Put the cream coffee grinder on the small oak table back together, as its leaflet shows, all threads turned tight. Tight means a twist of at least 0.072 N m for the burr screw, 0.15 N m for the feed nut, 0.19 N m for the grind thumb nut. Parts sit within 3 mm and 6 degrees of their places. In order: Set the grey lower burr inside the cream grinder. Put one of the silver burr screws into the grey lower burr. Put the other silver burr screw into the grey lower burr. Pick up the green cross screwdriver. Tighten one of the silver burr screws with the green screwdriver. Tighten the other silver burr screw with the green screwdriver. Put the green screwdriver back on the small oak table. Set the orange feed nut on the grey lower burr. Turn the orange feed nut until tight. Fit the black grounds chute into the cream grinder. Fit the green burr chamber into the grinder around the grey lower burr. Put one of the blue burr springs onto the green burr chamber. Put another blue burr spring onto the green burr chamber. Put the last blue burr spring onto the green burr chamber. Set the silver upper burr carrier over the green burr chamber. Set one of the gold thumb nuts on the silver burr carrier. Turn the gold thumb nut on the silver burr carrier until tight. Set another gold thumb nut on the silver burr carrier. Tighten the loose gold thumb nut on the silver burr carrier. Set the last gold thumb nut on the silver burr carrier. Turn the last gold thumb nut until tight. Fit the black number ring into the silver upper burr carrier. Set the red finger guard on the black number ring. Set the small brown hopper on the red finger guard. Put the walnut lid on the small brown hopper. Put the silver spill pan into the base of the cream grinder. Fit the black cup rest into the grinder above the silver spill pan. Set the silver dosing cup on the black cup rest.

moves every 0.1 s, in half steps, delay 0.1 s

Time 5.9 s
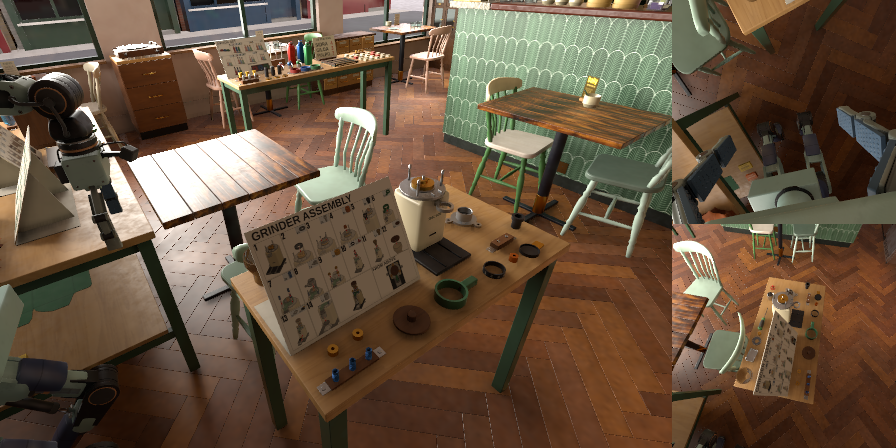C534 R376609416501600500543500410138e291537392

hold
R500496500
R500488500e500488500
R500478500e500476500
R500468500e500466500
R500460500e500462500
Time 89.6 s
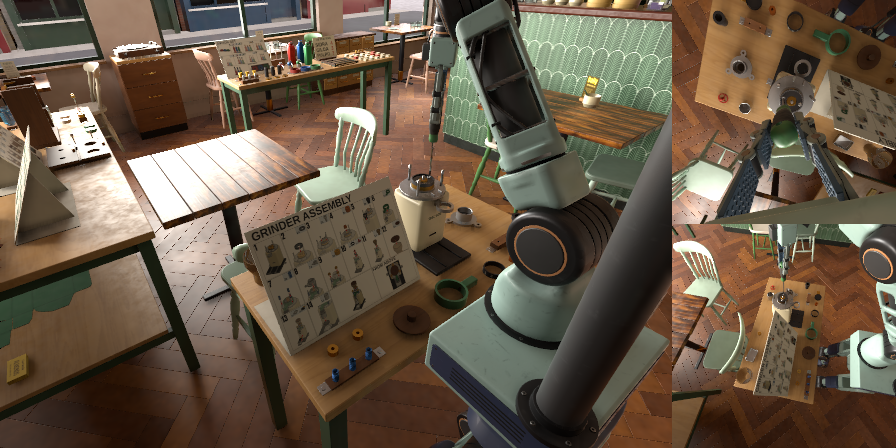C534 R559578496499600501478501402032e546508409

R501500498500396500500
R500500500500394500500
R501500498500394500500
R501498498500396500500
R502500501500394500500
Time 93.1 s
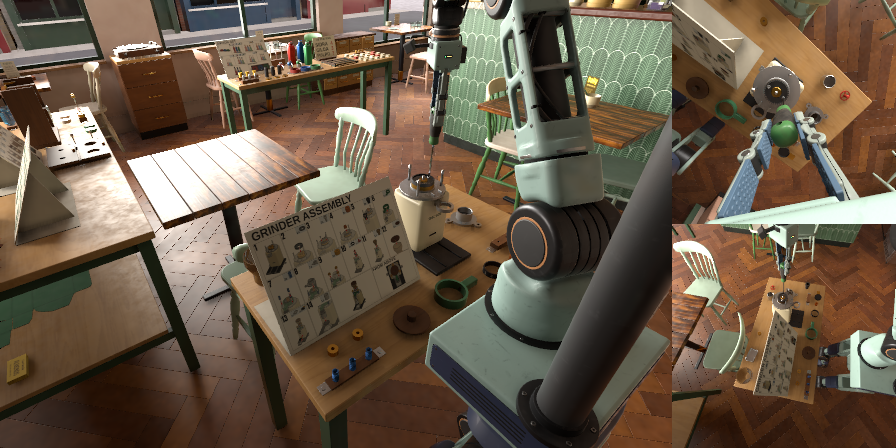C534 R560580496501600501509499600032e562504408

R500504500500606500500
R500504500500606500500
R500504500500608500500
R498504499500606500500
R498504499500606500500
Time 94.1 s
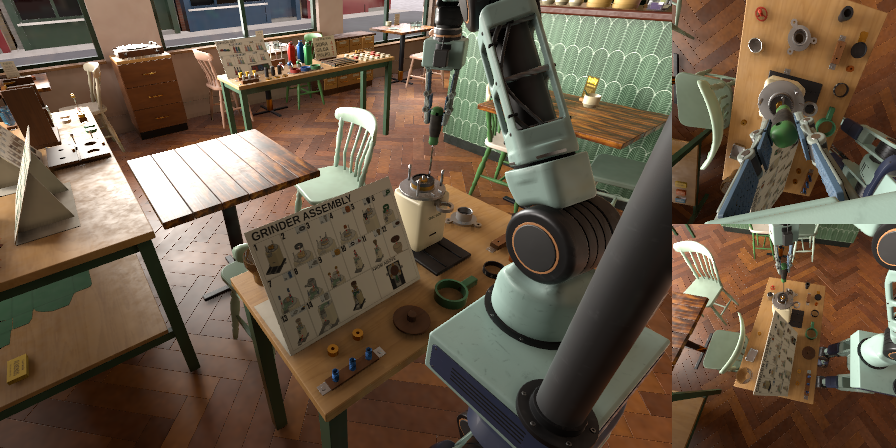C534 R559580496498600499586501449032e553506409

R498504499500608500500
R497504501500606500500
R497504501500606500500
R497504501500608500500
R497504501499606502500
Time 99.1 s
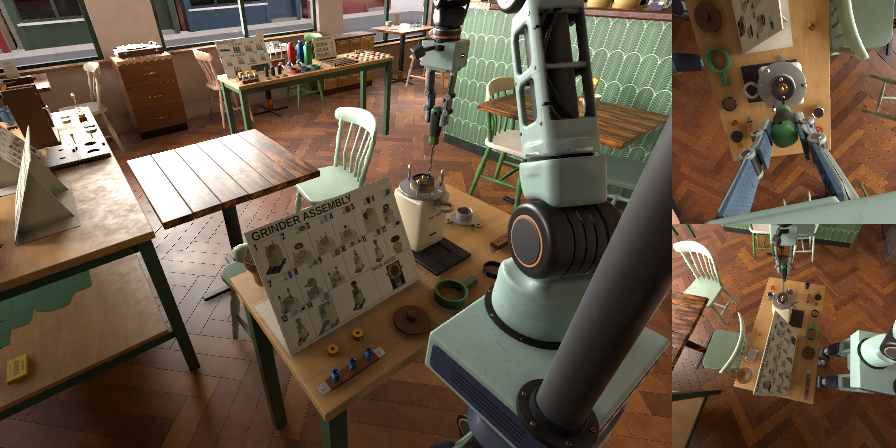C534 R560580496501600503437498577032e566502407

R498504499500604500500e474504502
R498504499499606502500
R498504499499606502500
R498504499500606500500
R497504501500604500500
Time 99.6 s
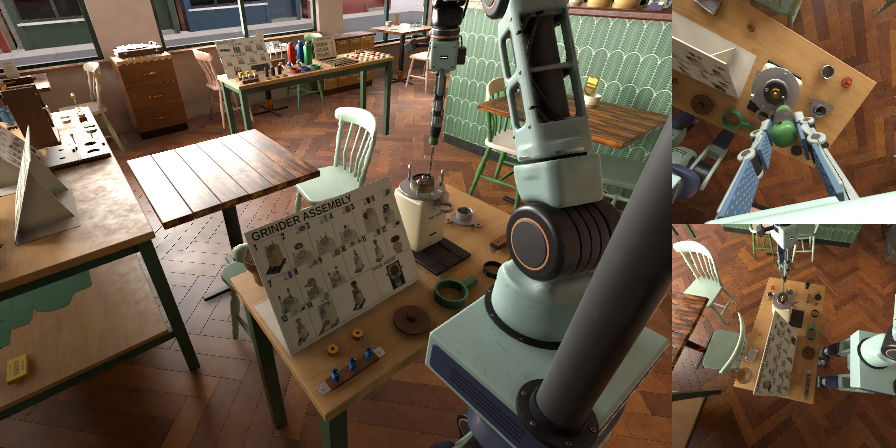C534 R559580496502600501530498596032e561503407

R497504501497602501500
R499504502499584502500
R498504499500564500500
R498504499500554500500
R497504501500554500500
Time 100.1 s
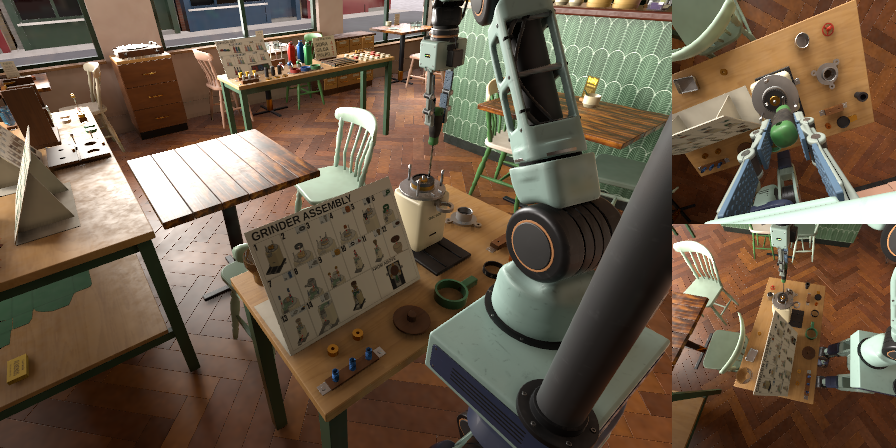C534 R559580496501600500588499547032e557505408

R499504502499554502500
R499504502499552502500
R497504501500552500500
R497504501500550500500
R500500500500484500500
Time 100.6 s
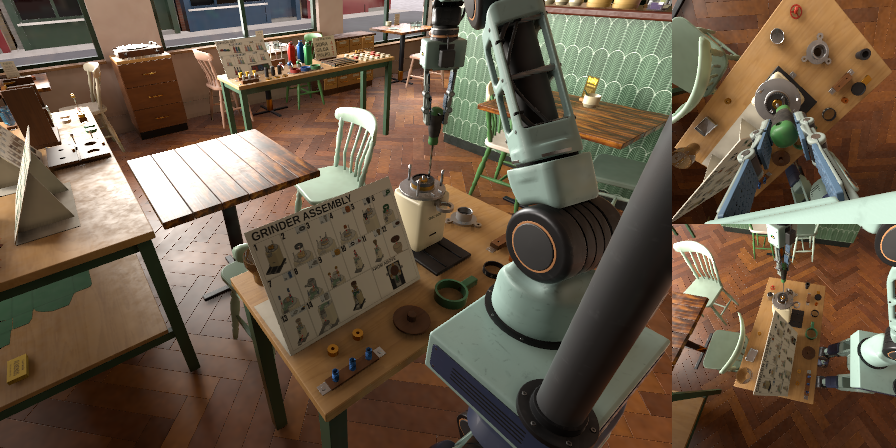C534 R559580496501600499600499500032e555506409

hold
hold
hold
hold
R502490501499488502500
R504480502498468504500
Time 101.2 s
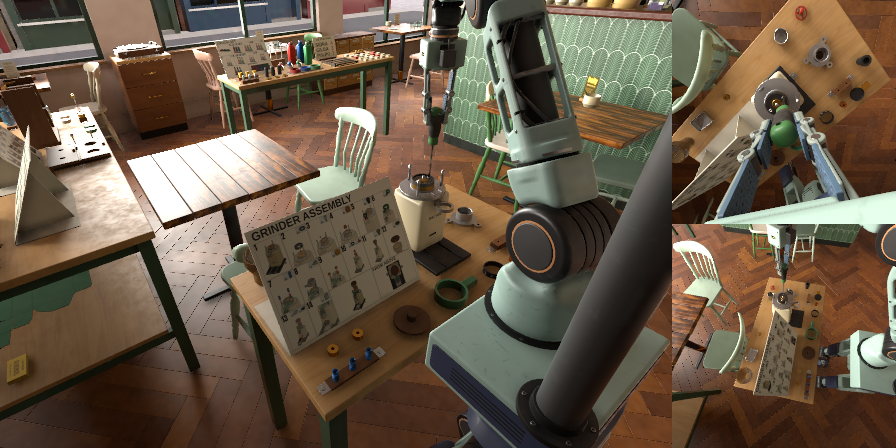C534 R559580496501600499599499511032e555506409

R499476497499436502500
R494478494500404500500
R485480490500390500500
R482486488500390500500
R481492485500388500500
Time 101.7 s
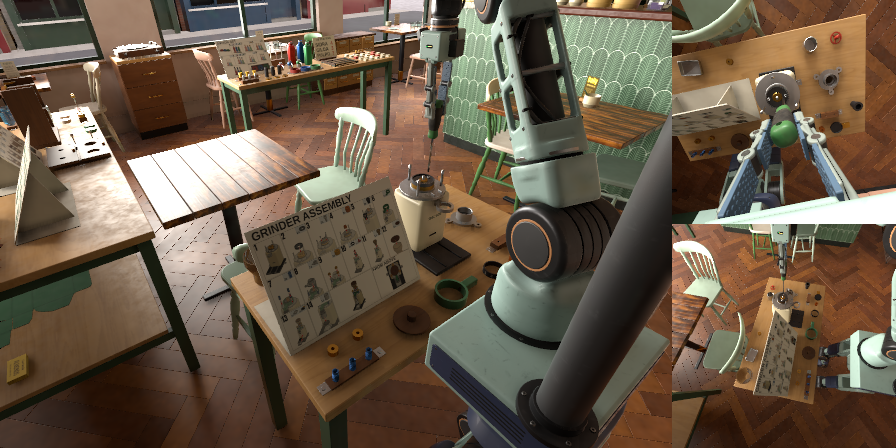C534 R558575495501600499570500571032e559504408

R479496484500388500500
R479500484500388500500
R478502486500390500500
R482508488500390500500
R485512490500392500500
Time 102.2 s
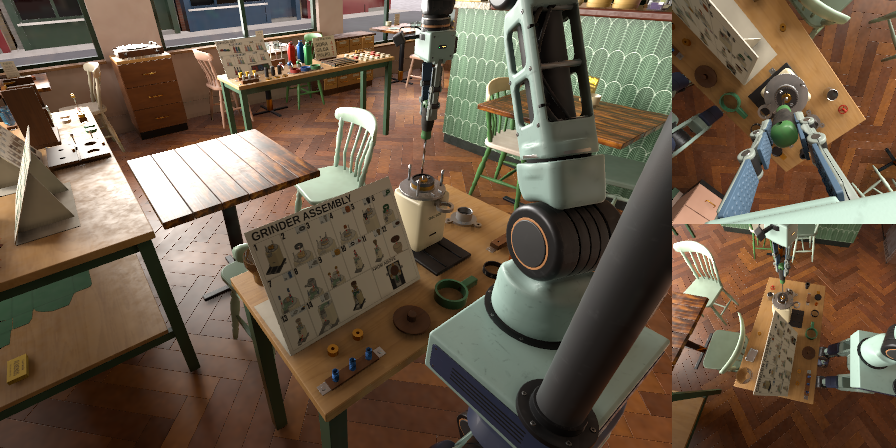C534 R552574491502600501471499596032e562500403

R492514493500414500500
R496510498500442500500
R500506500500468500500
hold
hold
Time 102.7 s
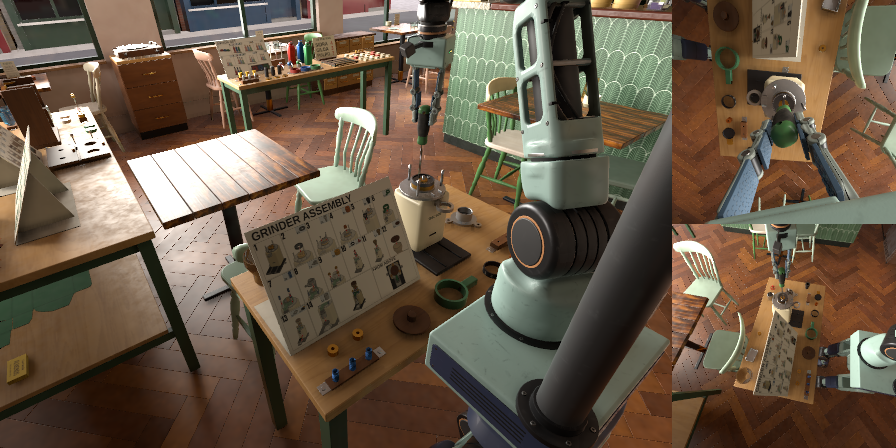C534 R550577489501600503417500555032e564499401

hold
R496502503
R492506502
R493510501
R498512499500502500500
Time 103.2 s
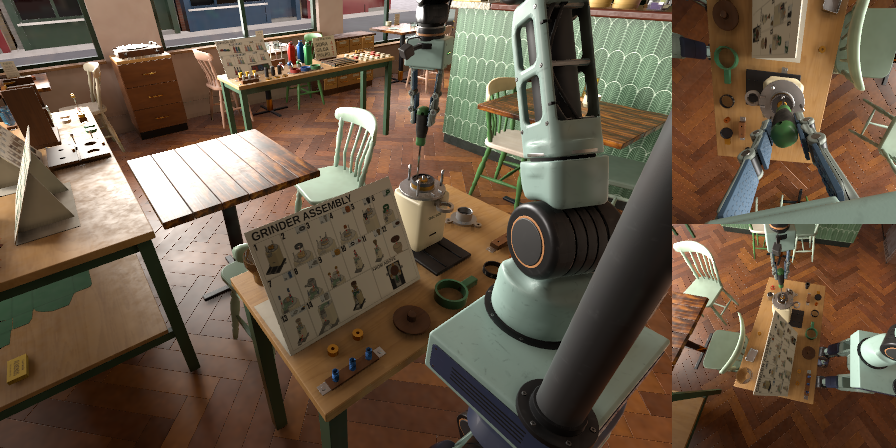C534 R549578490501600503416500555032e564499402

R500510500500520500500
R501508503500542500500
R501508503500572500500
R501508503500596500500e478506504
R502508501500604500500e477506506
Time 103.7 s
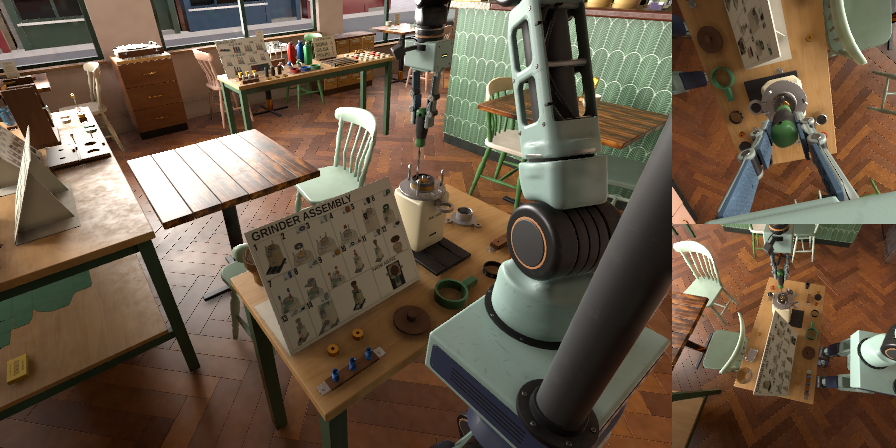C534 R549579490502600502446499584032e563500402

R502508501500606500500e481506506
R502508501499606502500e483506507
R502508501499606502500
R502508501498606499500
R501508498500606500500
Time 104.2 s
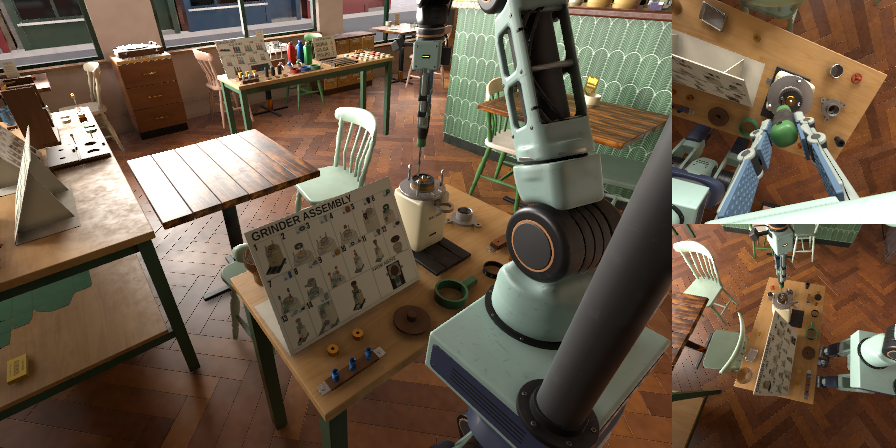C534 R550579490502600500541500591032e558501403

R502508496499608502500
R502508496499606502500
R501508498497606501500
R499508497497606501500
R497510496499608502500
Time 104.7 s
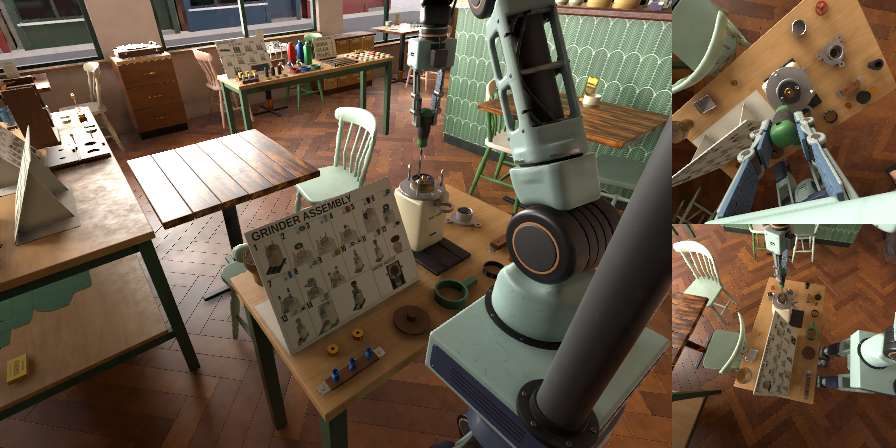C534 R550579489500600499599501514032e554502403

R497510496499606502500
R496510498499606502500
R496510498499606502500
R496510498499606502500
R496510500499606502500e475506496
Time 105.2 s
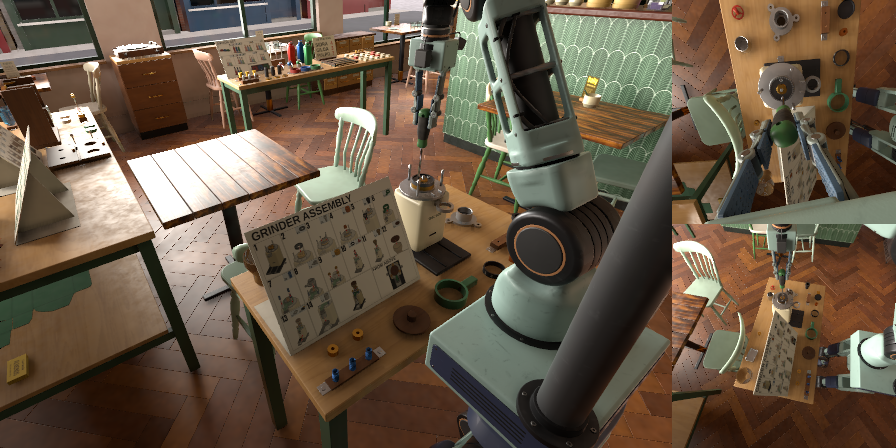C534 R550579489498600500565501424032e550502402

R496510500499606502500e472506494
R496508500500606500500
R496508500500608500500
R497508501500604500500
R497508501500582500500
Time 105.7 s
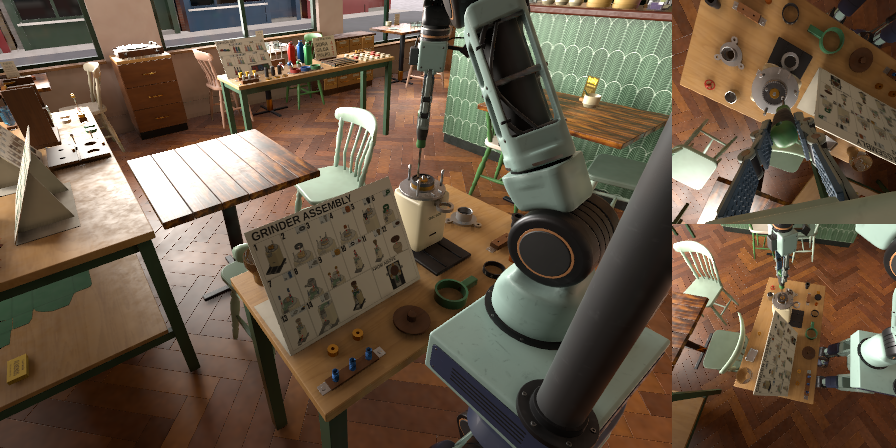C534 R549579488497600502470501405032e544503400

R499508502500556500500
R499500502500530500500
R499492502500508500500
R500490500500482500500
R503494499500458500500
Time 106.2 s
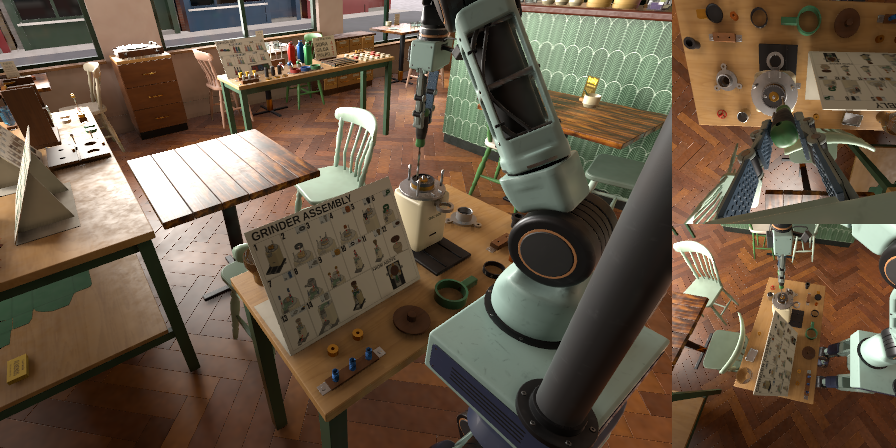C534 R549578489498600503441501419032e541504399

R503498499500430500500
R502500501498408499500
R502500501498396499500
R504500502500396500500
R504498502500396500500
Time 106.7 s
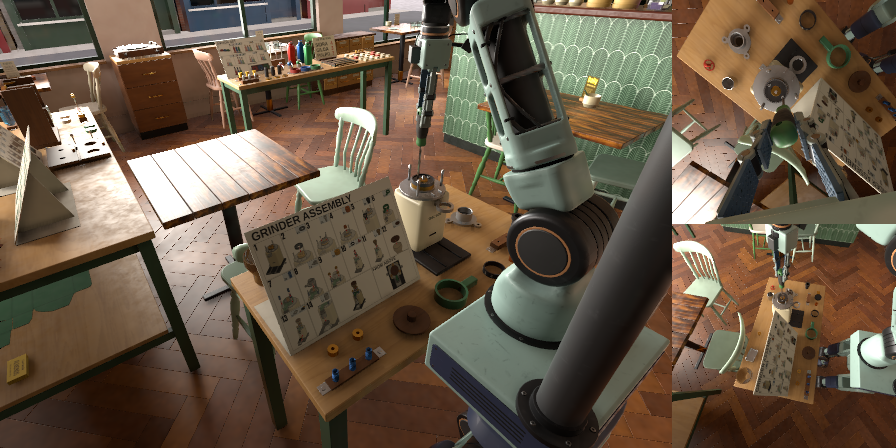C534 R549578489497600500516501401032e546503401

R502498501500396500500
R499500502500394500500
R499500502500396500500
R502500501500396500500e509500505
R502500501500394500500
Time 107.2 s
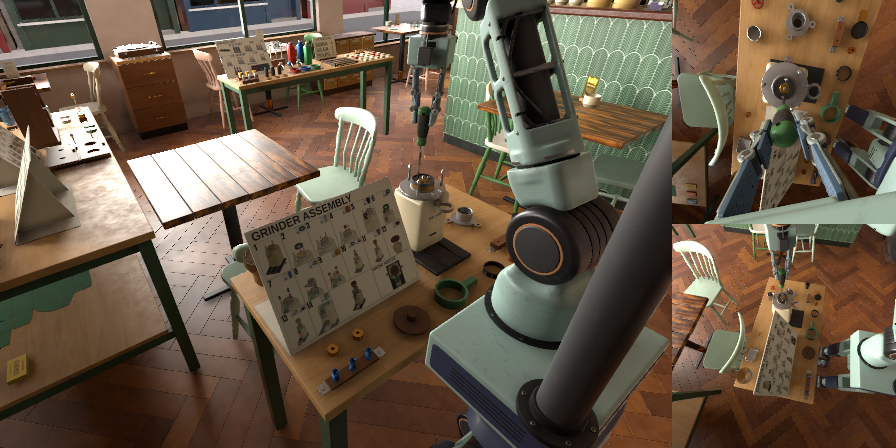C534 R550578489499600499591501460032e551502402

R499500502500394500500
R499500502501396498500
R500500500501396498500
R498498499500394500500
R500500500500396500500
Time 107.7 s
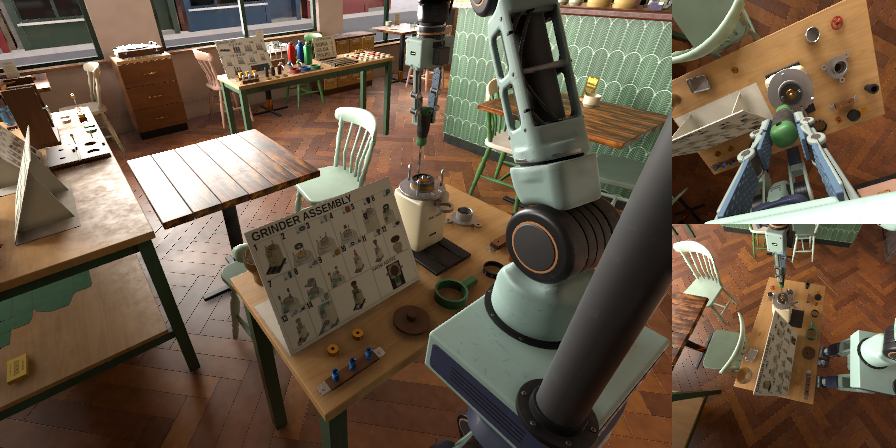C534 R550578489501600499583499556032e555501403

R500500500500394500500
R498500499500396500500
R500500500501394498500
R500500500503396499500
R498498499502396501500
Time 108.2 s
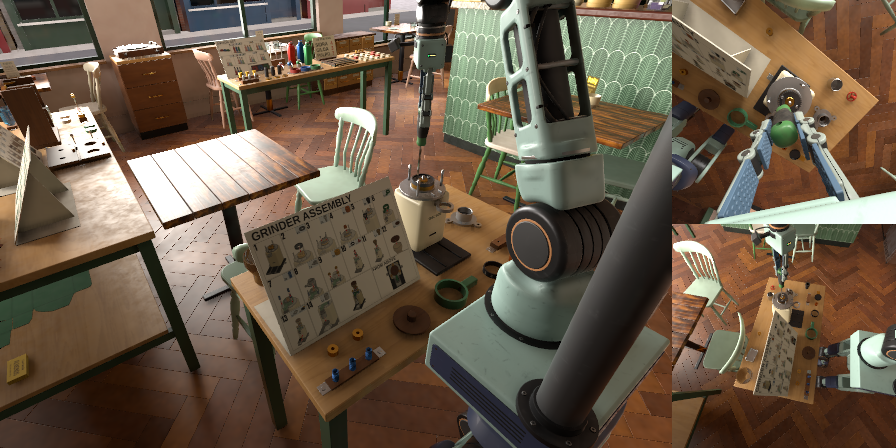C534 R550578489502600502497498600032e559500402

R500498500500394500500
R500500500500398500500
R500500500500420500500
R500498500500446500500
R500500500500472500500
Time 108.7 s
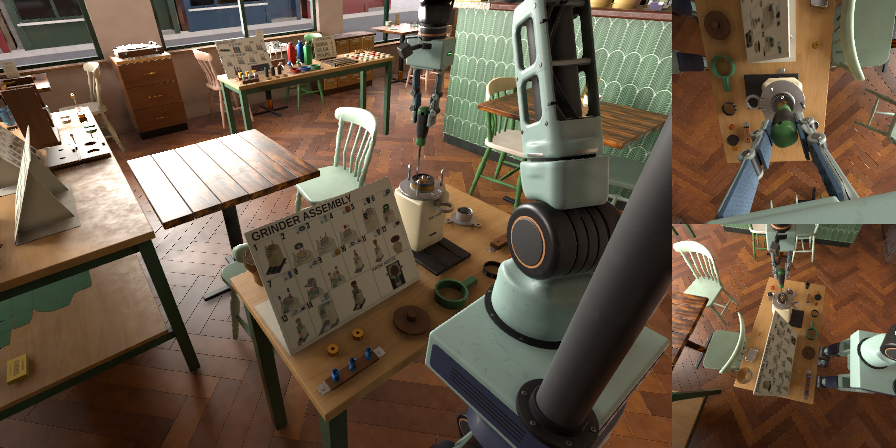C534 R550578489500600504421498562032e564499401

R500500500500490500500
hold
hold
R503502499
R503504499
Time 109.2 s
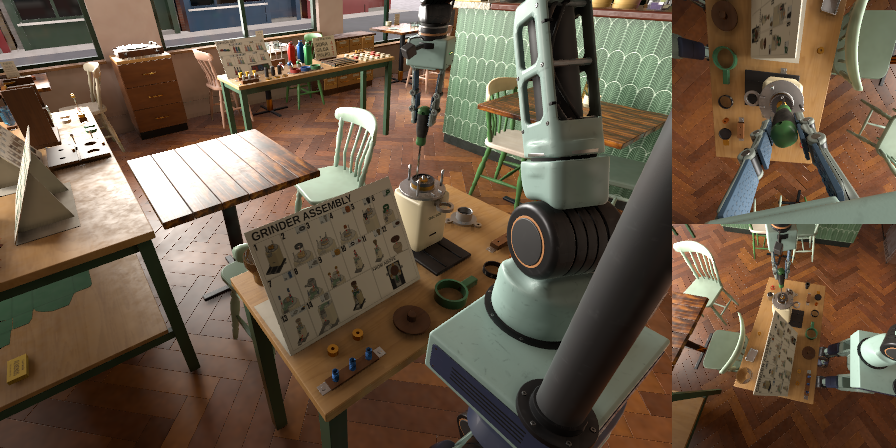C534 R550578489500600504416498555032e565499401

R503510499
R500512500500504500500
R500510500500520500500
R500506500500542500500
R500506500500570500500
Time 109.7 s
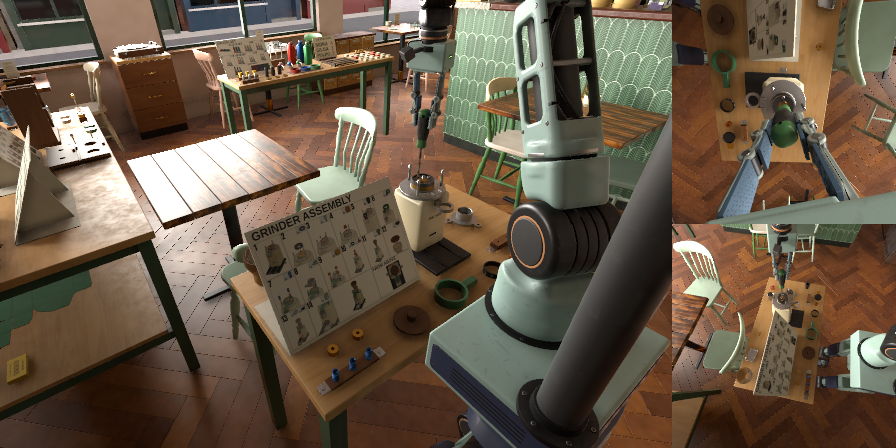C534 R550579489500600503423498564032e564499401

R498506499500594500500
R498506499500604500500
R498506499500606500500e475504500
R498504499500608500500
R497504501500608500500
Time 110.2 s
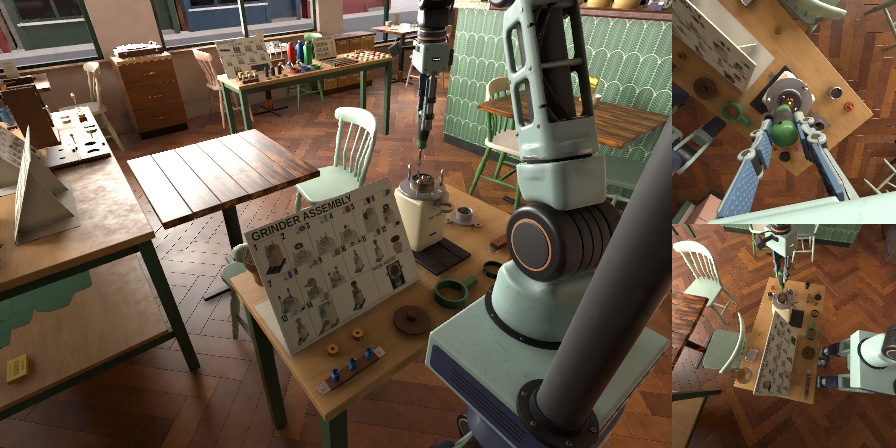C534 R550580489502600502503498600032e560499401

R497504501500604500500
R499504502500606500500
R497504501500606500500
R497504501500606500500
R498504499500606500500
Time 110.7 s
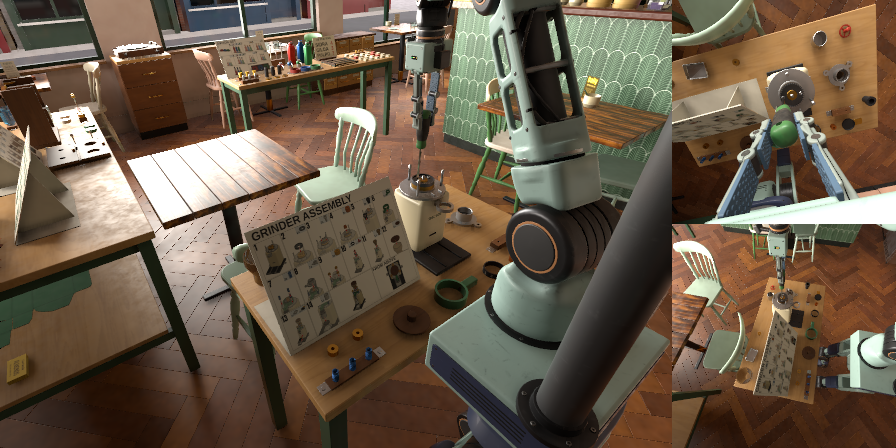C534 R549580489502600499586499552032e555501402

R499504502500608500500
R499504502500606500500
R499504502500606500500
R499504502500606500500
R499504502500606500500e475508500
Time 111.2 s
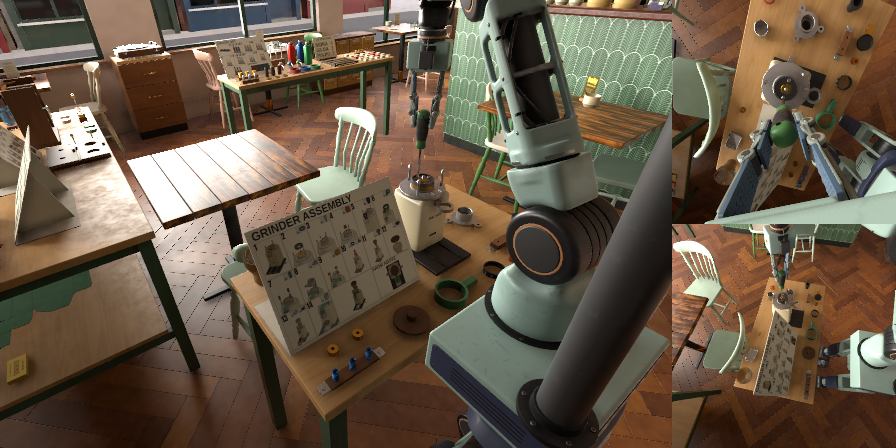C534 R549580489499600498589500454032e551502403

R499504502498606499500
R497504501499606497500
R500504500499606497500
R500504500500606500500
R502504501500606500500
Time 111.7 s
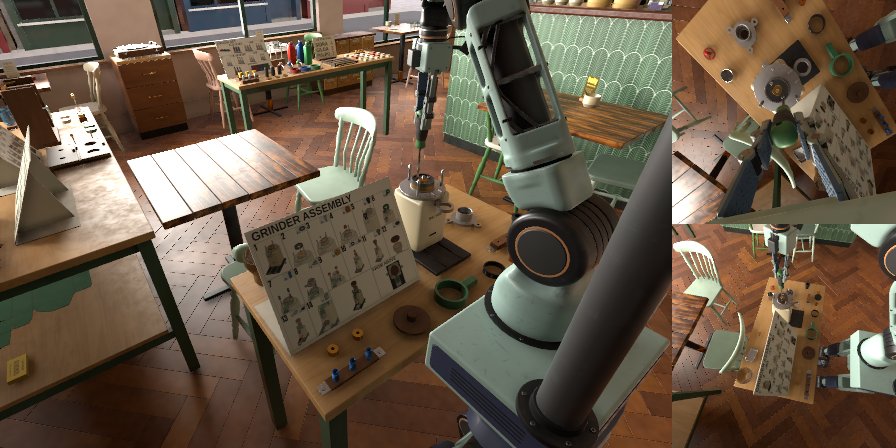C534 R549580489497600500510500400032e545504403

R500504500498602499500
R500504500498582499500
R500502500500556500500
R500494500500530500500
R498488499498506499500
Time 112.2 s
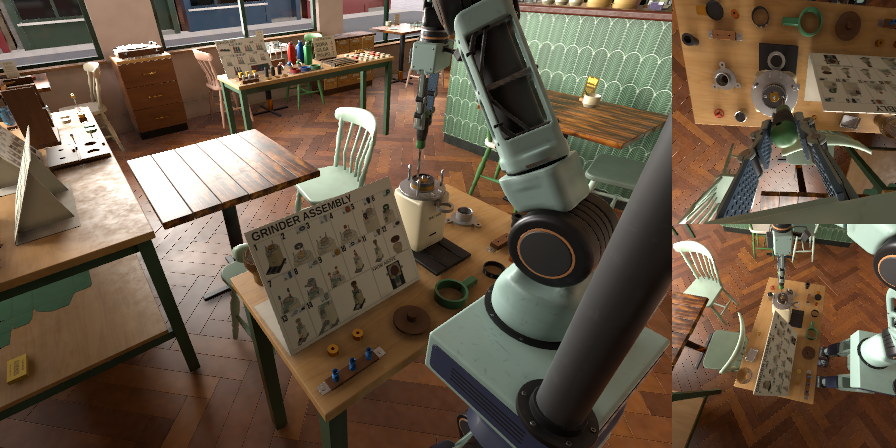C534 R550580490497600502440499420032e541505401

R498488499500482500500
R501494498500458500500
R501498498500430500500
R498500499500408500500
R500500500500398500500
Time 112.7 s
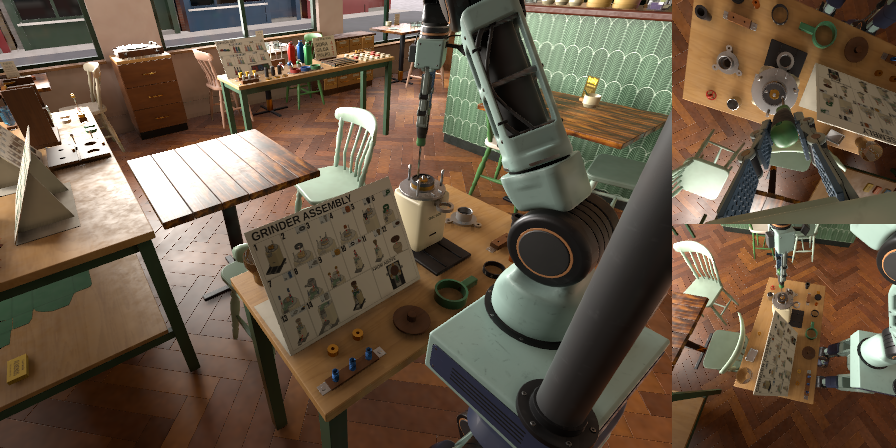C534 R549578489497600500475500403032e543504402

R500498500500394500500
R500498500500394500500e514498503
R498500499500396500500
R499500497500396500500
R501500498500394500500
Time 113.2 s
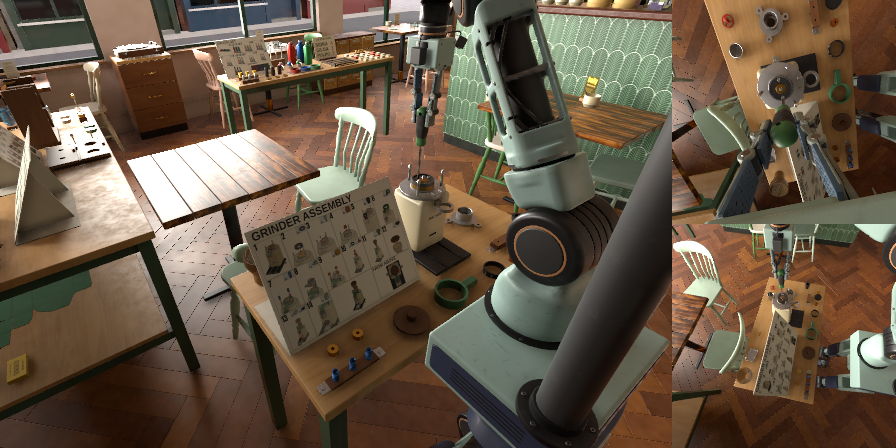C534 R549578489499600499568500427032e548503403

R501500498499394502500
R500500500499396502500
R500498500500396500500
R500498500501396498500
R500500500500394500500
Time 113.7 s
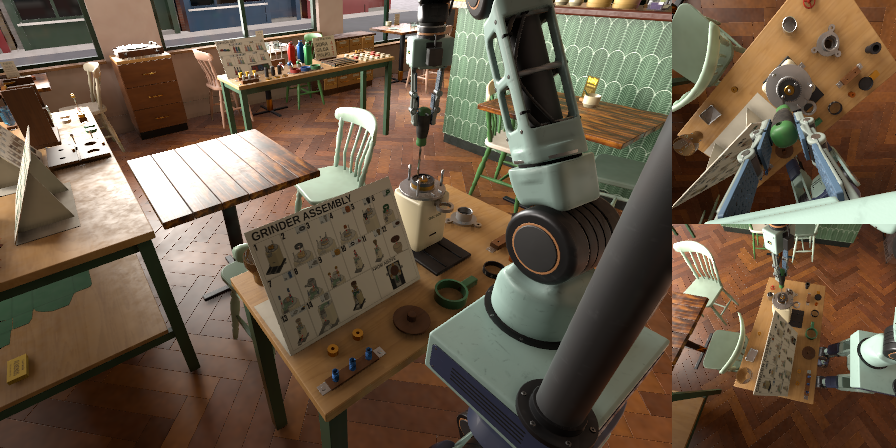C534 R549578489501600498598499519032e553502403

R502500501500396500500
R502500501500396500500
R501500498500394500500
R500500500500394500500
R500498500500396500500
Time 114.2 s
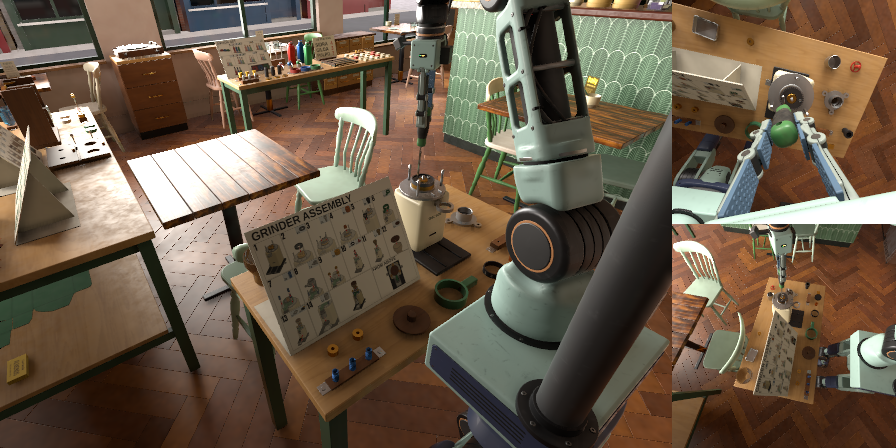C534 R550578489502600501536499593032e558500402

R500500500500396500500e509494496
R500500500500396500500
R499500502500394500500
R502498501501398498500
R500498500500420500500
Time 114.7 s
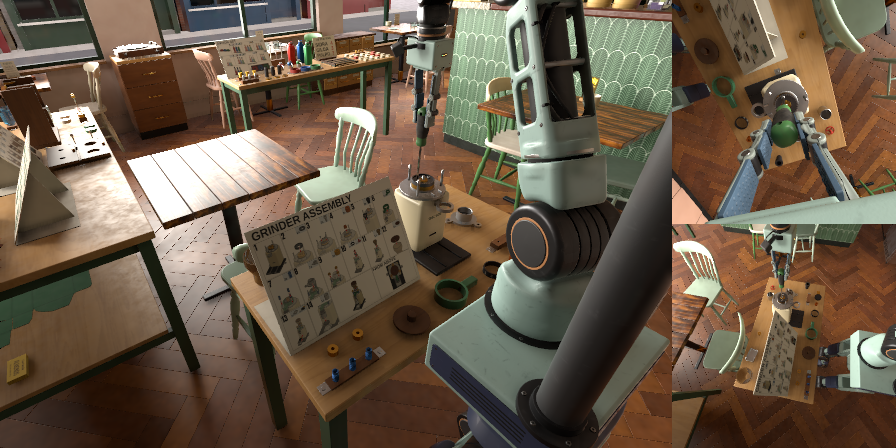C534 R550578489501600503441499580032e562499401

R498498499500446500500
R500500500500470500500
hold
hold
hold
